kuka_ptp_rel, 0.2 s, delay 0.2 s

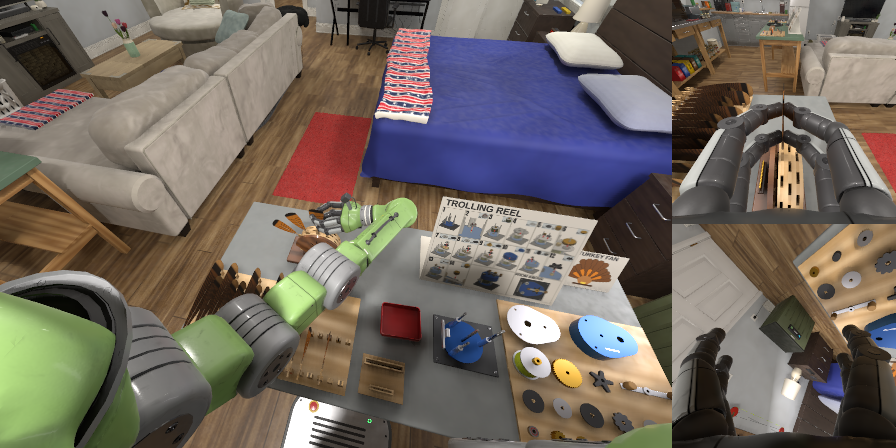R joints 80 -4 55 75 147 104 14, 180 -760 276, 11 -63 -77, 63 64 -44, 126, tips 18 -74 147, 18 74 147, -18 74 147, -18 -74 147. L joints -27 36 26 18 58 144 -37, 581 176 207, 1 94 -33, 100 -1 0, 0, tips 19 4 145, 18 -7 145, -18 -6 145, -18 5 145. Torso joints 833. Base. Head 12 52. Camera 106 13 817, 60 13 -79, 21 -98 0

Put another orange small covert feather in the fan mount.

L: PTP_REL {A1 0.01, A2 1.09, A3 -2.38, A4 0.25, A5 1.08, A6 -0.97, A7 1.74}
